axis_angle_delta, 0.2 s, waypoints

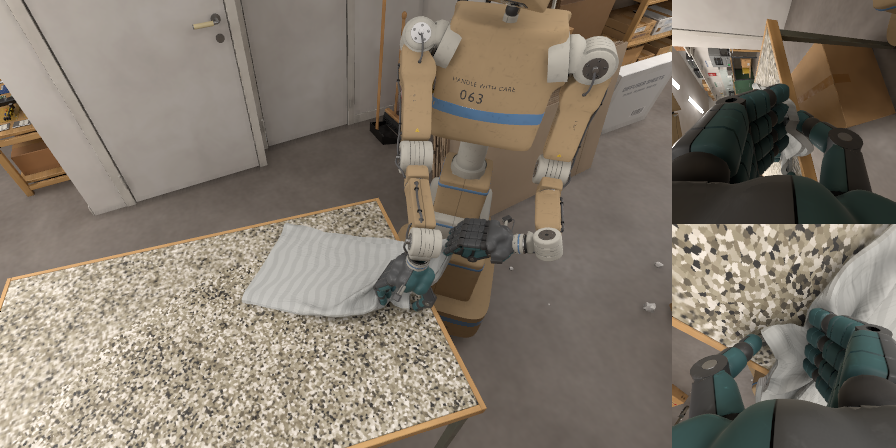R 606 -96 32, -1 -10 -99, -22 -97 10, 66, tips 0 -47 181, 43 44 184, 14 44 184, -14 44 184, -43 44 184. L 385 11 72, -6 -91 -40, -3 40 -92, 3, tips 0 26 180, 43 -3 183, 14 -3 183, -14 -3 183, -43 -3 183. Camera 1260 -39 1049, -63 -25 -74, -35 94 -3

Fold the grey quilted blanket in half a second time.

right position: -0.1 -0.1 1.0; rotation: -0.89 0.25 0.37 0.2; gripper: 6.6; thumb: 0.0 0.0 0.0; index: 0.0 0.0 0.0; middle: 0.0 0.0 0.0; ring: 0.0 0.0 0.0; little: 0.0 0.1 0.1
left position: 0.0 0.0 0.0; gripper: 0.0; thumb: 0.0 -0.4 -0.1; index: 0.0 0.2 -0.1; middle: 0.0 0.1 -0.1; ring: 0.0 0.1 -0.1; little: 0.0 0.2 -0.1
